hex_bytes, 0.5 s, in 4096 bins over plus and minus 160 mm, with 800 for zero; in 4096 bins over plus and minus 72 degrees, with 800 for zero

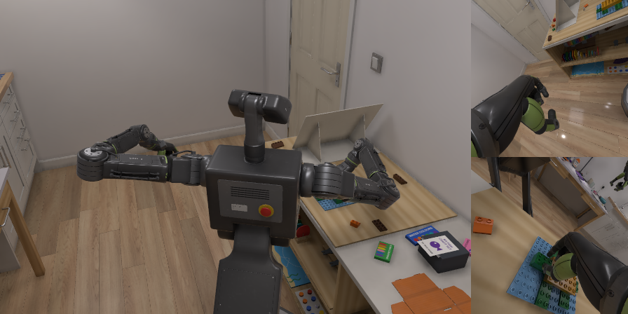R 398 1057 1394, -2 100 0, -95 -2 -31, 7, tips 15 35 124, 14 69 127, 6 44 74, -10 40 66, -21 39 60. L -321 888 1399, 0 100 1, -59 1 -80, 18, tips 17 -24 106, 17 -70 108, 7 -44 74, -10 -40 66, -21 -39 59. Base. Camera 1118, -2 52 85, 100 5 0

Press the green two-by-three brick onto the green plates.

8028067FF806808800F807FE7DD80A8207667E88008008008008008008008008007FE8008017FB801800D03800800800800800800800800800800800800800800800800800800
